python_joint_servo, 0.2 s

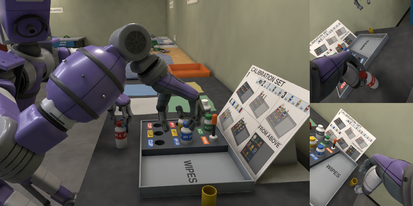R joints 95 59 -34 98 69 -91 17, 561 -324 233, 0 0 -100, 99 17 0, 44, tips 15 17 124, 24 76 125, 6 76 125, -10 40 66. L joints 118 29 -91 138 50 -87 86, 381 -19 105, 0 1 -100, -91 42 0, 20, tips 15 -29 124, 24 -65 126, 7 -65 125, -10 -40 60. Torso joints 391. Base. Camera 493 -816 480, 3 93 -36, 100 -4 -3
right.servo_j([1.667, 1.030, -0.601, 1.717, 1.202, -1.580, 0.291])
right.gripper.move(0.044)
right.move_thumb(0.015, 0.017, 0.124)
right.move_index(0.024, 0.076, 0.125)
right.move_middle(0.006, 0.076, 0.125)
right.move_ring(-0.010, 0.040, 0.066)
left.servo_j([2.052, 0.508, -1.596, 2.416, 0.880, -1.514, 1.495])
left.gripper.move(0.020)
left.move_thumb(0.015, -0.029, 0.124)
left.move_index(0.024, -0.065, 0.126)
left.move_middle(0.007, -0.065, 0.125)
left.move_ring(-0.010, -0.040, 0.060)
torso.move(0.391)
base.move(0.000, 0.000, 0.000)

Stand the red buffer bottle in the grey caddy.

right.servo_j([1.673, 1.029, -0.600, 1.717, 1.203, -1.584, 0.291])
right.gripper.move(0.043)
right.move_index(0.024, 0.075, 0.125)
right.move_middle(0.006, 0.077, 0.125)
left.servo_j([2.083, 0.507, -1.590, 2.419, 0.911, -1.512, 1.501])
left.gripper.move(0.006)
left.move_thumb(0.016, -0.043, 0.120)
left.move_index(0.023, -0.058, 0.123)
left.move_middle(0.006, -0.059, 0.123)
left.move_ring(-0.010, -0.040, 0.059)
torso.move(0.389)
